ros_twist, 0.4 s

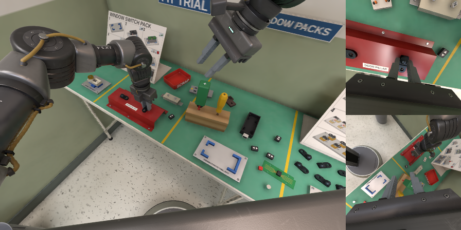R 453 -133 368, 17 44 -88, 88 33 33, 35. L 602 64 55, 0 0 -100, -63 -78 0, 21. Base. Head -6 53. Camera 124 -8 607, 60 -7 -80, -11 -99 0

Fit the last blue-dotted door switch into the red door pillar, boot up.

right_twist: {linear: {x: 0.000, y: 0.000, z: 0.000}, angular: {x: 0.00, y: 0.00, z: 0.00}}
right_gripper: {position: 0.035}
left_twist: {linear: {x: 0.000, y: 0.000, z: -0.001}, angular: {x: 0.00, y: 0.00, z: 0.00}}
left_gripper: {position: 0.036}
cmd_vel: {linear: {x: 0.000, y: 0.000}, angular: {z: 0.000}}
head: {pan: 0.00, tilt: 0.00}
